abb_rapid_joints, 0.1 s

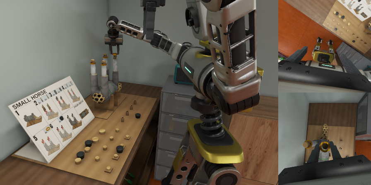R joints 105 72 -86 72 -117 108 84, 424 -609 380, -2 -41 -91, -100 5 0, 34. L joints 155 22 -100 90 -30 104 -109, 274 56 582, 0 0 -100, 0 -100 0, 110. Torso joints 464. Base. Camera 333 674 648, -6 -92 -40, -100 5 3
T_ROB_R: MoveAbsJ [105.1,72.3,-86.2,71.6,-116.9,107.7,84.0], vmax, fine, tool0;
T_ROB_R: g_MoveTo 33.5;
T_ROB_L: MoveAbsJ [154.5,21.5,-100.3,90.4,-29.8,104.0,-108.9], vmax, fine, tool0;
T_ROB_L: g_MoveTo 110.0;
Set_torso [464.3];
Set_base [0.0,0.0,0.0];

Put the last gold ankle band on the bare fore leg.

T_ROB_R: MoveAbsJ [103.6,73.0,-86.4,72.6,-116.4,106.3,85.1], vmax, fine, tool0;
T_ROB_R: g_MoveTo 30.6;
